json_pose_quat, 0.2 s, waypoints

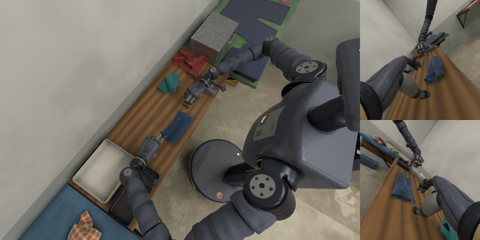R 444 -77 57, 14 55 -83, 20 80 56, 48, tips 15 16 124, 24 79 125, 6 79 125, -10 40 66, -21 39 59. L 454 206 81, 2 -53 -85, -2 85 -53, 75, tips 15 -2 125, 24 -92 125, 6 -92 125, -10 -40 66, -22 -39 60. Base. Camera 311 347 876, 14 -35 -92, -85 -52 7
{"right": {"position": [0.444, -0.077, 0.057], "rotation": [0.038, 0.118, 0.948, 0.293], "gripper": 0.048, "thumb": [0.015, 0.016, 0.124], "index": [0.024, 0.079, 0.125], "middle": [0.006, 0.079, 0.125], "ring": [-0.010, 0.040, 0.066], "little": [-0.021, 0.039, 0.059]}, "left": {"position": [0.454, 0.206, 0.081], "rotation": [0.006, -0.012, 0.961, -0.278], "gripper": 0.075, "thumb": [0.015, -0.002, 0.125], "index": [0.024, -0.092, 0.125], "middle": [0.006, -0.092, 0.125], "ring": [-0.010, -0.040, 0.066], "little": [-0.022, -0.039, 0.060]}, "base": [0.000, 0.000, 0.000]}

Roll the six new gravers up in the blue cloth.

{"right": {"position": [0.447, -0.070, 0.051], "rotation": [0.038, 0.113, 0.946, 0.303], "gripper": 0.044, "thumb": [0.015, 0.020, 0.124], "index": [0.024, 0.077, 0.125], "middle": [0.006, 0.078, 0.125], "ring": [-0.011, 0.040, 0.066], "little": [-0.020, 0.039, 0.059]}, "left": {"position": [0.461, 0.199, 0.078], "rotation": [-0.010, 0.029, 0.959, -0.282], "gripper": 0.068, "thumb": [0.015, -0.005, 0.125], "index": [0.024, -0.087, 0.125], "middle": [0.006, -0.087, 0.125], "ring": [-0.009, -0.040, 0.066], "little": [-0.021, -0.039, 0.060]}}
